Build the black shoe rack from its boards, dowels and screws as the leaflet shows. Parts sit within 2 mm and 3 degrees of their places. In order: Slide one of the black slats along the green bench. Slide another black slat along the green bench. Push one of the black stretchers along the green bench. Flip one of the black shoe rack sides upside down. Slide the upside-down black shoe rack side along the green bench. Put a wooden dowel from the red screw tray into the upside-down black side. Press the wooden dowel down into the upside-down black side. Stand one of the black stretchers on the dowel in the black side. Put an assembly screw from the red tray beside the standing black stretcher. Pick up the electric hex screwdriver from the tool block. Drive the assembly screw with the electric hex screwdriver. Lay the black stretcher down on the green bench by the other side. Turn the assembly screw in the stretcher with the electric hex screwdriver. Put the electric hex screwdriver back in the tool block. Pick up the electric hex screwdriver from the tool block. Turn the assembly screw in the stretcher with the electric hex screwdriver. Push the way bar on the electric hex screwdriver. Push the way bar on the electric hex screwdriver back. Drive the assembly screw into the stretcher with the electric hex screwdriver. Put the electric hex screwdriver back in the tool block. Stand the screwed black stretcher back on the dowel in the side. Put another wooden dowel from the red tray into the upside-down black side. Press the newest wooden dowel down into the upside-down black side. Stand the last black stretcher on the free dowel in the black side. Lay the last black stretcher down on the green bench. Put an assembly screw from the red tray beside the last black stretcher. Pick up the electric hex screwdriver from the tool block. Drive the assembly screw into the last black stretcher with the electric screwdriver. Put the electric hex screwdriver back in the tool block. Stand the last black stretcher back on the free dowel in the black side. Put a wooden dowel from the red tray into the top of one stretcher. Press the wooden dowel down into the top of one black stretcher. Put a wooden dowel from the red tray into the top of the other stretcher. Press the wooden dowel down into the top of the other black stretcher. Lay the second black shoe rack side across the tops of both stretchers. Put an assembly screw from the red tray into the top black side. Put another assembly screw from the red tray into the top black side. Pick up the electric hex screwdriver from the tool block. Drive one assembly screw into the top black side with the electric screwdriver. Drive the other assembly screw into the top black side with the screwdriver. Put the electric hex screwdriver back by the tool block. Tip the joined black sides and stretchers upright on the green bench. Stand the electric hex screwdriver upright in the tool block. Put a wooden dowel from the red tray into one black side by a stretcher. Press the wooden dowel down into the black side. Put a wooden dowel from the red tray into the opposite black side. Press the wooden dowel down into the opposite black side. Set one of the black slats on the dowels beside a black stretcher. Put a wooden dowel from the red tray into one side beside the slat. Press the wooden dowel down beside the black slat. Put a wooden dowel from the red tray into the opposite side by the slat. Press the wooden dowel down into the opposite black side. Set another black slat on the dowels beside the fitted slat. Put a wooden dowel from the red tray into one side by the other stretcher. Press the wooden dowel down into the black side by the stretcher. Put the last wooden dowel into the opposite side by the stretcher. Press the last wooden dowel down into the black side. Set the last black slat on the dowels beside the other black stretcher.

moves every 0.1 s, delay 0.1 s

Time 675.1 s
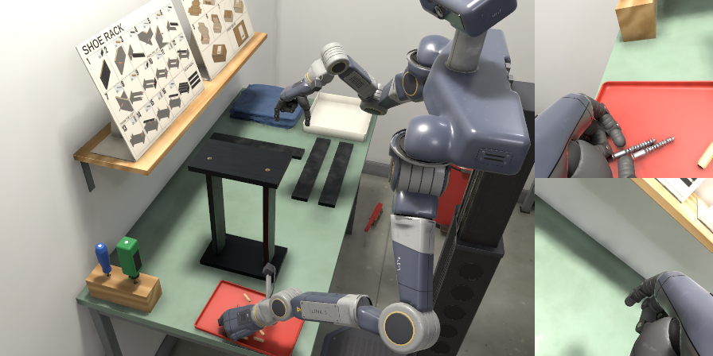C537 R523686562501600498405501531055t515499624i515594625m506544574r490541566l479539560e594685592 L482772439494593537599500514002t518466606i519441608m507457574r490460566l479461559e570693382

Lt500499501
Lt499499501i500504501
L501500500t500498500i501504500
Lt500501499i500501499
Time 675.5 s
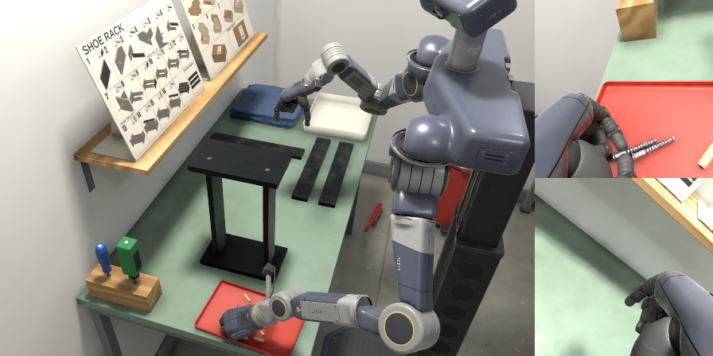C537 R523686562501600498405502531055t515499624i515594625m506544574r490541566l479539560e594685592 L482772439494593537599500515000t518464606i519445608m507457574r490460566l479461559e570692382

Lt500498498i500502498m500500499r500500499l500500499
L501500500i500502498m500500497r500500497l500500497
Ll501500497
Lt500499500i500502500m500500497r500500497
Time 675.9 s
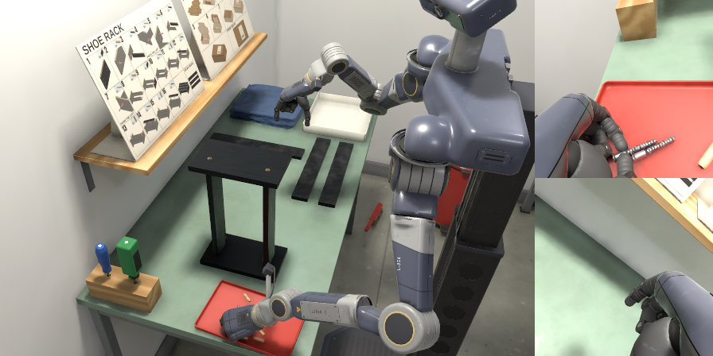C537 R522687562501600498405502531055t515499624i515594625m506544574r490541566l479539560e594685592 L482772439494593537599500515000t518464605i519446607m507457573r490460564l478461558e570693382

Lm500500497r500500497l500499498
hold
Lt500498500m500499498r499499498
hold
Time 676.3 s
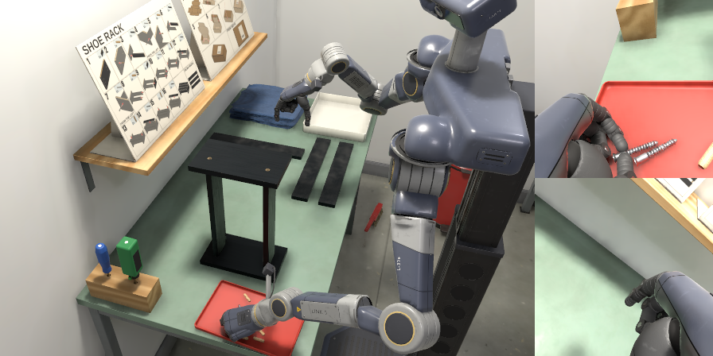C537 R523686562501600499405501531055t515499624i515594625m506544574r490541566l479539560e594685592 L482772439494593537599500515000t518464606i519447608m507457569r491460561l479460555e570693382

hold
hold
hold
hold
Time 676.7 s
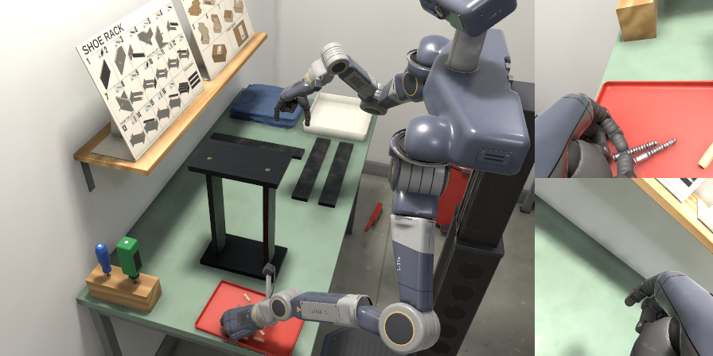C537 R523686562501600499405501531055t515499624i515594625m506544574r490541566l479539560e594685592 L482772439494593537599500515000t518463606i519447608m507456568r490459560l478460555e570693382

hold
hold
L501497500t500497499i500503498
L501495500t501496498i501504497m500500498r500499499l501500498
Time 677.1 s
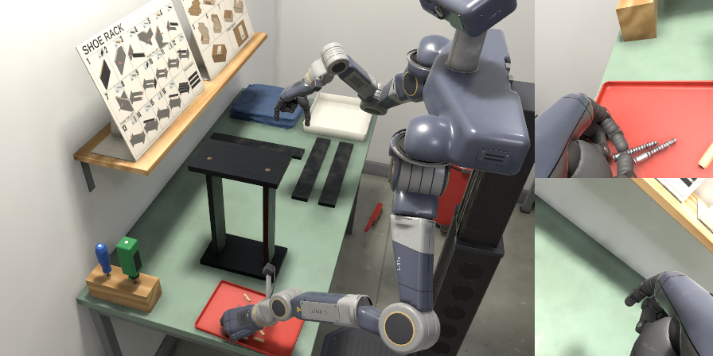C537 R523686562501600498405501531055t515499624i515594625m506544574r490541566l479539560e594685592 L482772439494593537599500515000t518463606i519447608m507456568r490459560l478460555e570693382

L501491500t501495498m500500497r500499498l501499498
L501487500i501505498r500499497
L501487500m500500497l500499498
L501490501m500499498r500499498
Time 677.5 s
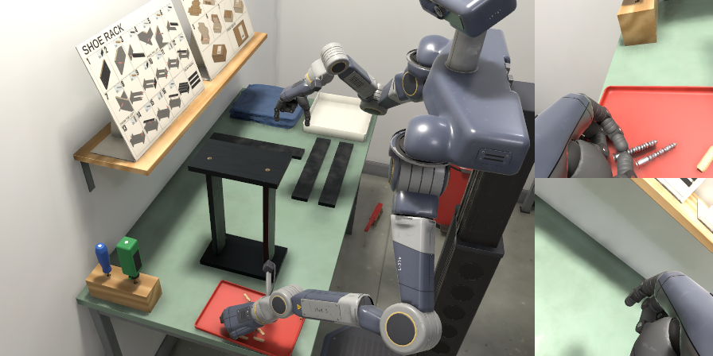C537 R522686562501600498405502531055t515499624i515594625m506544574r490541566l479539560e594685592 L483769439494593537599500515000t518463606i519447608m507456565r490458558l479459553e570691380

L501494500500501500500i501505497l500500498
hold
hold
hold
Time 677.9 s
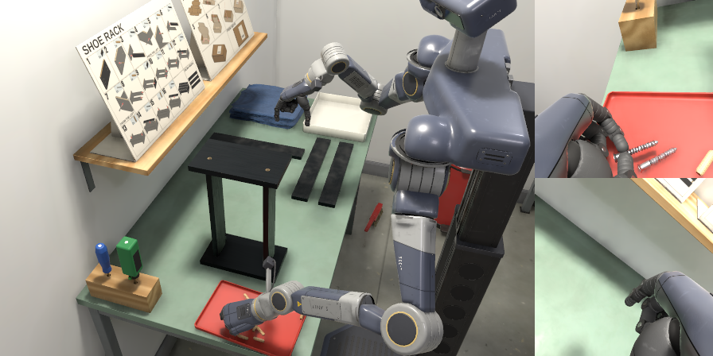C537 R523686562501600499405501531055t515499624i515594625m506544574r490541566l479539560e594685592 L483766439495593537599500514000t518463606i519447608m507455563r490457556l478458551e569689379

L501496500
L501491500
L500484501499500501500
L500477502498501502500
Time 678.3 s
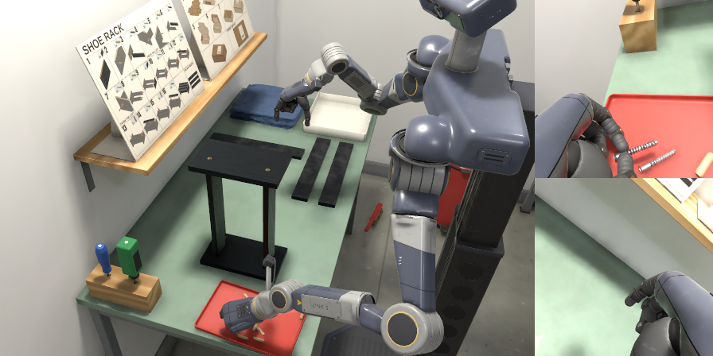C537 R523686562501600499405502531055t515499624i515594625m506544574r490541566l479539560e594685592 L483764439495593537599500514000t518463606i519447608m507455563r490457556l478459551e569689378

L501470502495504503500
L501466504491507504500
L500461506488508506500e490485490
L500457507487509507500
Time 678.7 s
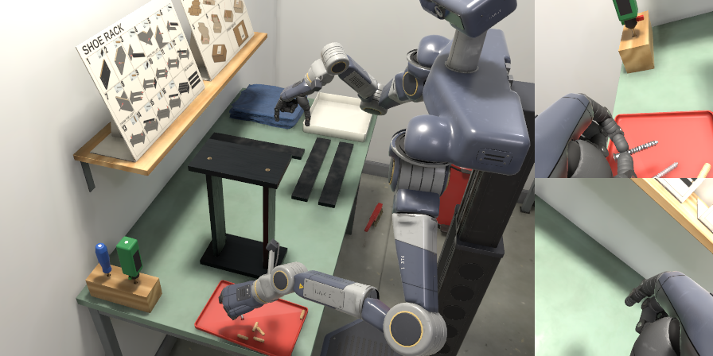C537 R523686562501600499405501531055t515499624i515594625m506544574r490541566l479539560e594685592 L482750440492596528600507506000t518463606i519447608m507455563r490457556l478459551e569685375

L501455507486510507500
L501455507486510507500t501494497i501506496
L500456507486509508500t501493496i501507495
L500456507486509508500t501492496i502508495e477477494
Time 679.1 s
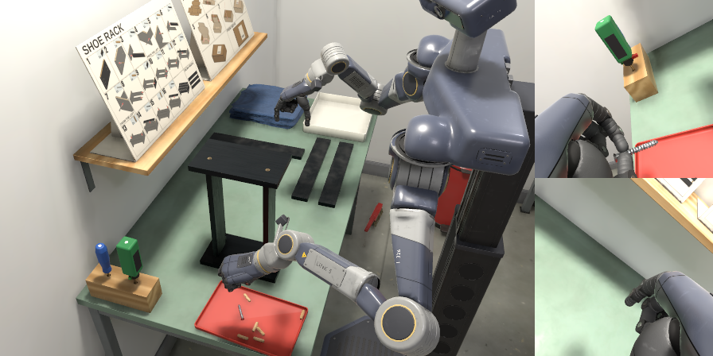C537 R523686562501600499405502531055t515499624i515594625m506544574r490541566l479539560e594685592 L482731442483598509598517489000t518463606i519447608m507455563r490457556l478459551e563677371

L501456507486510507500t501491495i502509494
L501456507487510507500t500494497i500506496m500500499
L501456506487509507500t500495497i498505496r500499499
L501456506486509507500t501494497e475467498
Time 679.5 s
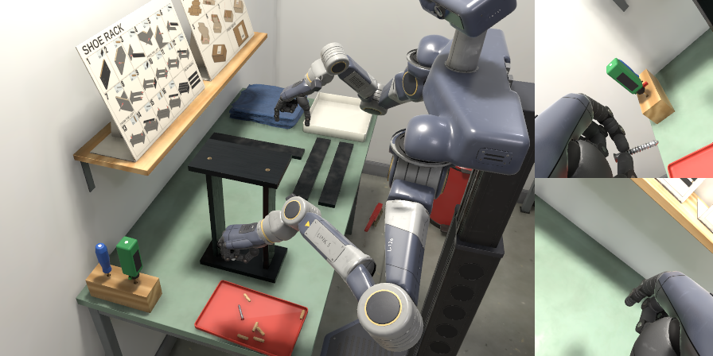C537 R522687562501600499405502531055t515499624i515594625m506544574r490541566l479539560e594685592 L481711444472596492593524471000t518463606i519447608m507455563r490457556l478459551e553666368

L501457507486510507500i501505497e475463500
L501457507486510507500t501495498e478463502
L502456506486509507500e481464504
L502456506486509508500e484461504
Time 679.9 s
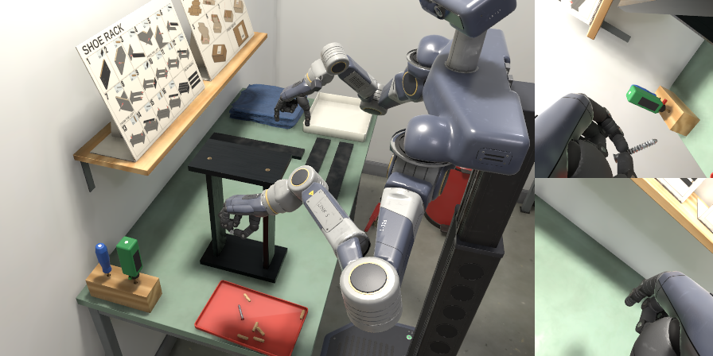C537 R522686562501600499405502531055t515499624i515594625m506544574r490541566l479539560e594685592 L481692446460589477584526452000t518463606i519447608m507455562r490456556l478459551e543651368

L501457506486510508500
L501458506486510507500
L503460509487509507500
L506465513487509507500
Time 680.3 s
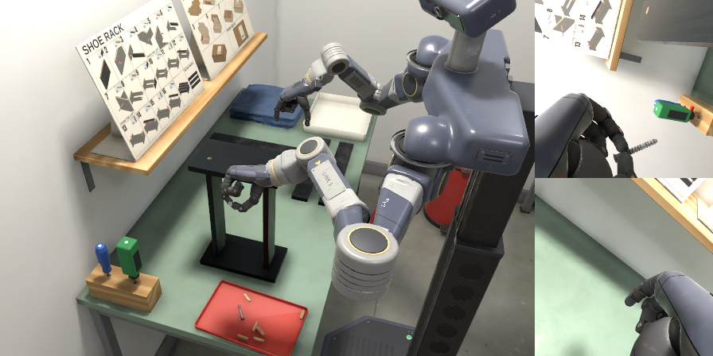C537 R523686562501600499405501531055t515499624i515594625m506544574r490541566l479539560e594685593 L480673449446577466573523436000t518463606i519447608m507455562r490456556l478459551e538634371

L512476523486510507500e476482520
L518487532486510508500e460501533
L523497540487509507500e449505548
L526505544487508507500e447494564
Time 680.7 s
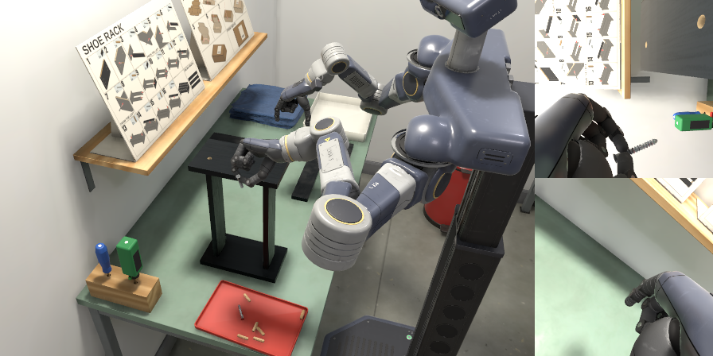C537 R523686562501600499405501531055t515499624i515594625m506544574r490541566l479539560e594685592 L486663460433562460560515422000t518463606i519447608m507455562r490456556l478459551e528627380

L526507544488508507500t501494497e457482575
L525506542489508506500t501493497i501507496e468485574
L523505536490506505500t501492496i502508495e476493565
L519504529492505504500t501493497i501507496e486498555
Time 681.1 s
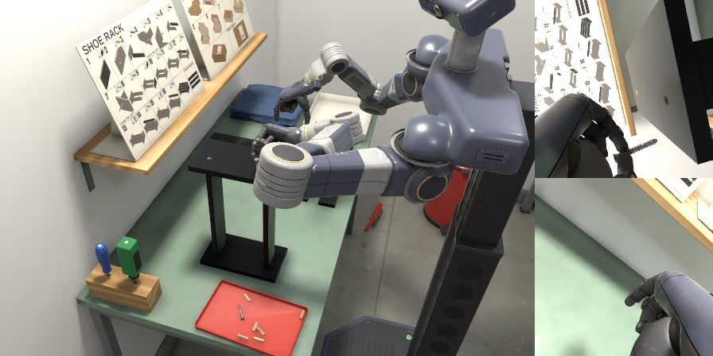C537 R522687562501600499405502531055t515499624i515594625m506544574r490541566l479539560e594685592 L495666479422548459549506413000t518463606i519447608m507455562r490456556l478459551e509622409

L514503521494504503500t501496498i501505497
L510503514496503502500
L505502507
L502500502499501500500
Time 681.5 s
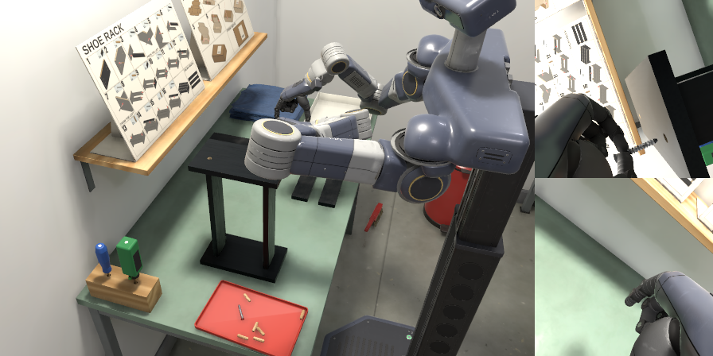C537 R523687562501600498405501531055t515499624i515594625m506544574r490541566l479539560e594685592 L501667487418541460545501411000t518463606i519447608m507455562r490456556l478459551e505622429

hold
hold
hold
hold
L501500498
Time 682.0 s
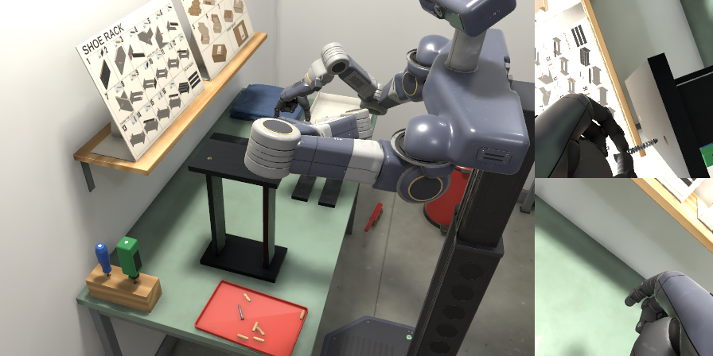C537 R523687562501600498405501531055t515499624i515594625m506544574r490541566l479539560e594685592 L501667488418541460544500410000t518463606i519447608m507455562r490456556l478459551e505622430

hold
hold
L502500499
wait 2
R499498496499497502500
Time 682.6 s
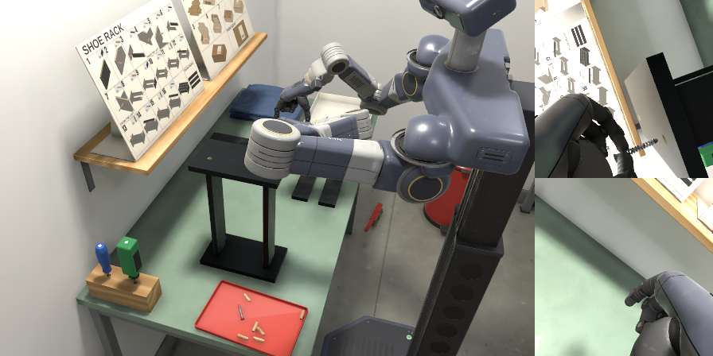C537 R523687562501600498405502531055t515499624i515594625m506544574r490541566l479539560e594685592 L501667487418541460544500410000t518463606i519447608m507455562r490456556l478459551e505622430

R496497493497493504500
R494497490496489506500
R492496489495486508500
R491495487494485509500
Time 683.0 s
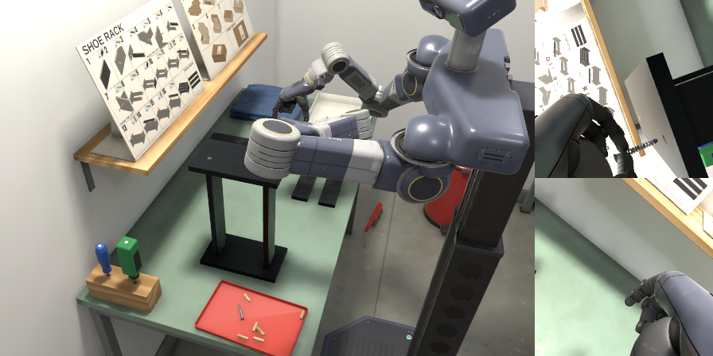C537 R520686559496600495402497521055t515499624i515594625m506544574r490541566l479539560e596687591 L501667487418541460544500410000t518463606i519447608m507455562r490456556l478459551e505622430

R491495487493484509500
R490495487493484509500
R490495487494485509500
R490495487494485509500
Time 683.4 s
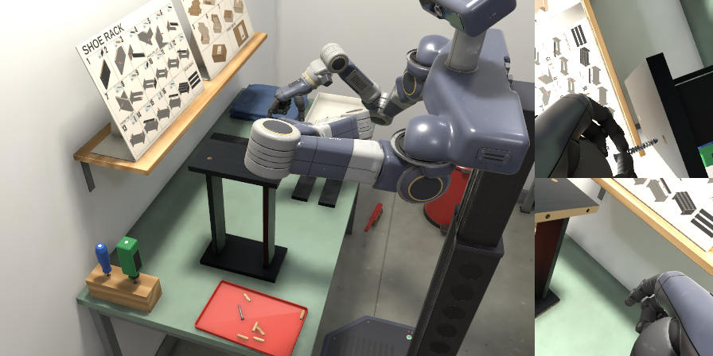C537 R515684554486597483401485498055t515499624i515594625m506544574r490541566l479539560e599692587 L501667487418541460544500410000t518463606i519447608m507455562r490456556l478459551e505622430

R490495487493484509500
R490496487493484509500
R490496487494485509500
R490496486494485509500
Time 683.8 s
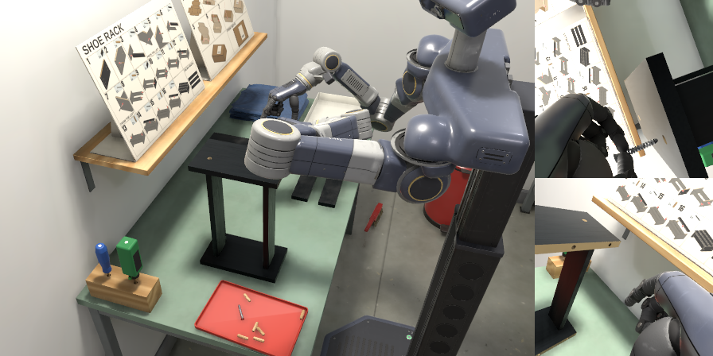C537 R510682548479593469407471477055t515499624i515594625m506544574r490541566l479539560e600695584 L501667487418541460544500410000t518463606i519447608m507455562r490456556l478459551e505622430

R490496486493484508500
R489495487493484508500
R489495487494484509500e489498499
R489496487494485509500e488498499
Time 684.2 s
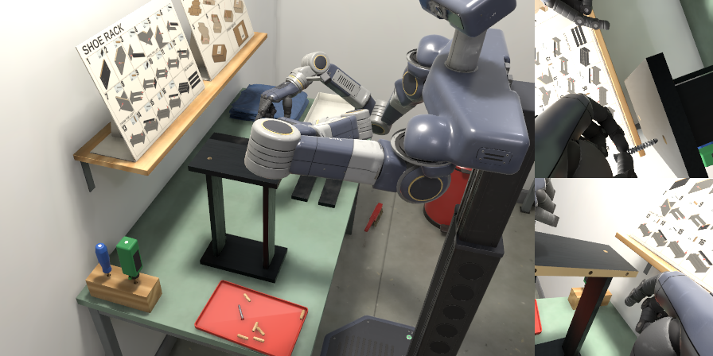C537 R505680541477586455419457459055t515499624i515594625m506544574r490541566l479539560e596696582 L501667487418541460544500410000t518463606i519447608m507455562r490456556l478459551e505622430

R490496487494485509500
R490496487493484509500
R489496487493484509500
R490496488494486508500
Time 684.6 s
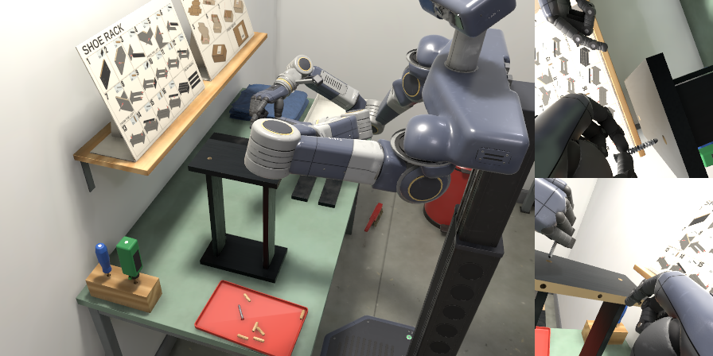C537 R500678536478578441438443447055t515499624i515594625m506544574r490541566l479539560e590695581 L501667487418541460544500410000t518463606i519447608m507455562r490456556l478459551e505622430

R492497489496489507500
R494498492497492505500
R497498495498494503500
hold
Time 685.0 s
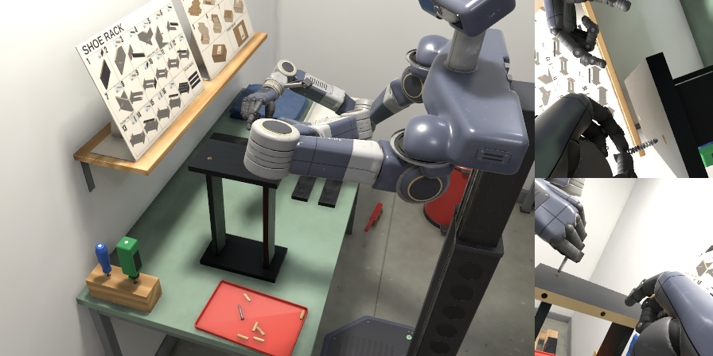C537 R496676531482571432454433441055t515499624i515594625m506544574r490541566l479539560e582694579 L501667487418541460544500410000t518463606i519447608m507455562r490456556l478459551e505622430

R500499498
R501499499
hold
hold
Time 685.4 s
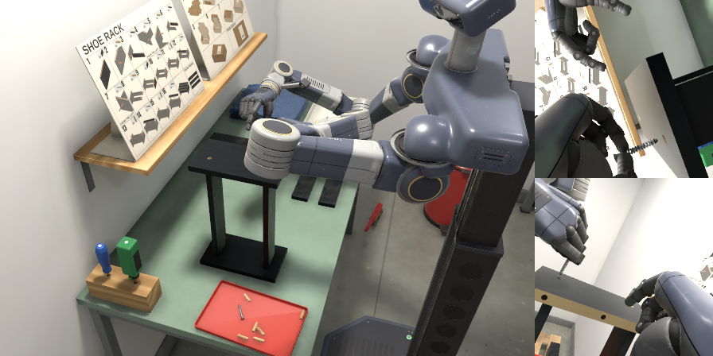C537 R495676530483571431456432441055t515499624i515594625m506544574r490541566l479539560e581693579 L501667487418541460544500410000t518463606i519447608m507455562r490456556l478459551e505622430

hold
L501500499500500501500
L501501499499500502500
L501502499499500503500
L501502499498500503500
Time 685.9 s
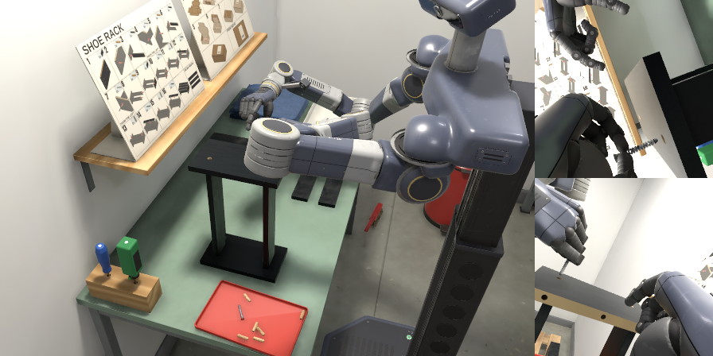C537 R496676530483571432456432441055t515499624i515594625m506544574r490541566l479539560e581693579 L501667487417539459544500410000t518463606i519447608m507455562r490456556l478459551e505622430

L502502499498500503500
L502501500499500503500
L501501499499500503500
L501501499
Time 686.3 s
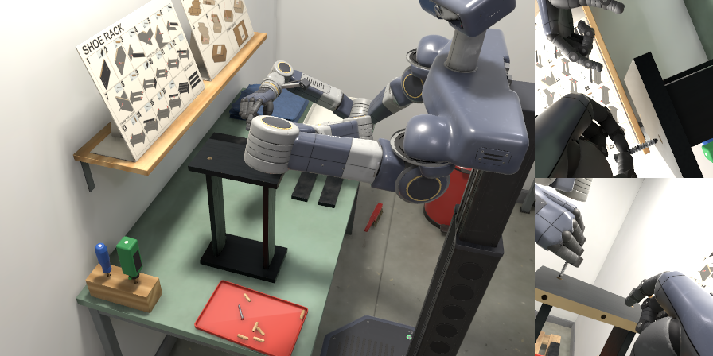C537 R496676530483571432456432441055t515499624i515594625m506544574r490541566l479539560e581693579 L501668487416534459544500410000t518463606i519447608m507455562r490456556l478459551e504622433

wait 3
L501500499
L501501499
L502502499
L502502500
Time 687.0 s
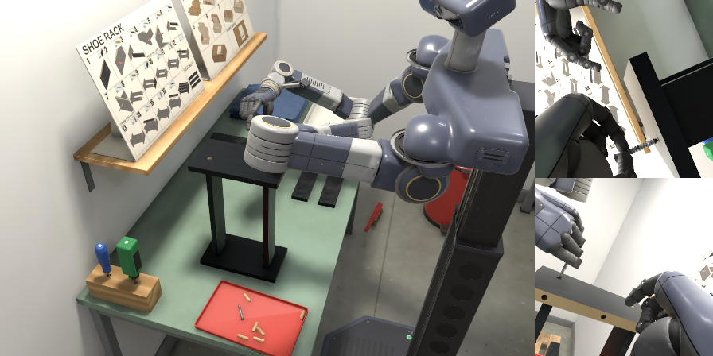C537 R496676530483571432456432441055t515499624i515594625m506544574r490541566l479539560e581693579 L501669487415533458544500410000t518463606i519447608m507455562r490456556l478459551e504622434

L501503500
L501503499
L501503499
L501503499
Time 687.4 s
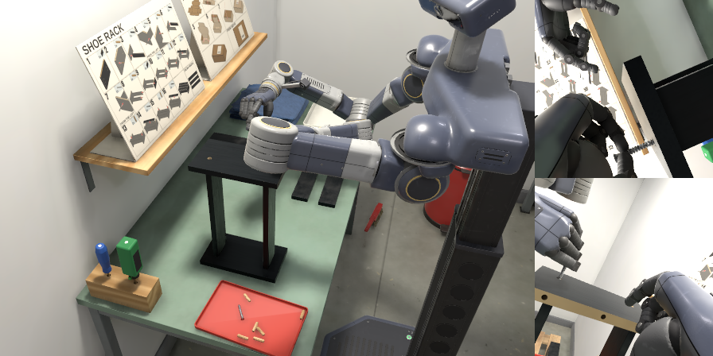C537 R496676530483571432456432441055t515499624i515594625m506544574r490541566l479539560e581693579 L501670487415533458544500410000t518463606i519447608m507455562r490456556l478459551e504623435

hold
hold
hold
L502500499
L502501499499500500500
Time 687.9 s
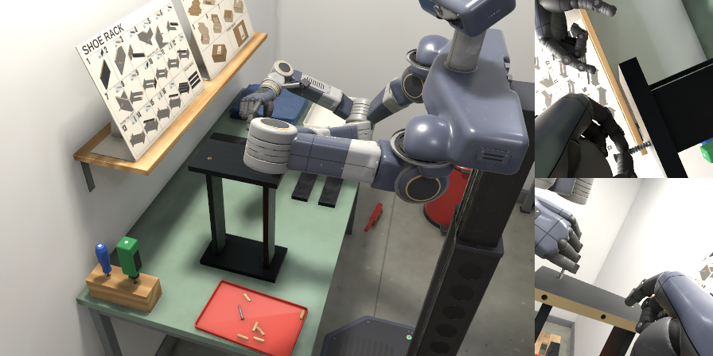C537 R496676530483571432456432441055t515499624i515594625m506544574r490541566l479539560e581693579 L501671487415533458544500410000t518463606i519447608m507455562r490456556l478459551e504624435

L502502499
L501502499
L501503499
L501503499
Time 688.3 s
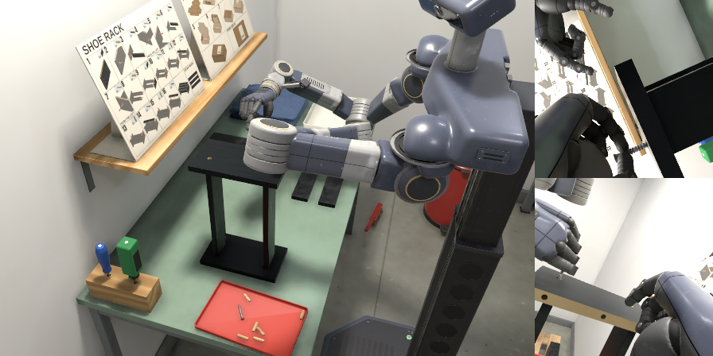C537 R495676530483571432456432441055t515499624i515594625m506544574r490541566l479539560e581693579 L501672487415533458544499410000t518463606i519447608m507455562r490456556l478459551e504624436

L501503499e500499500
L502503499e500499501
L502502499
L501501499500500499500
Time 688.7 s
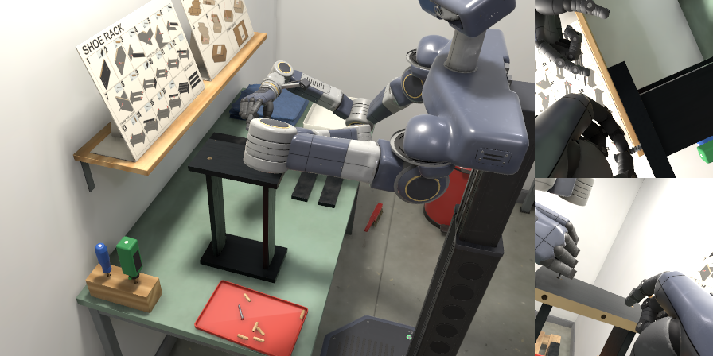C537 R496676530483571431456432441055t515499624i515594625m506544574r490541566l479539560e581693579 L501673487415533458544499410000t518463606i519447608m507455562r490456556l478459551e504625436

Lt501495498i501506496
Lt501494497i501507495
Lt502493497i502508494
Lt501496498i501504497
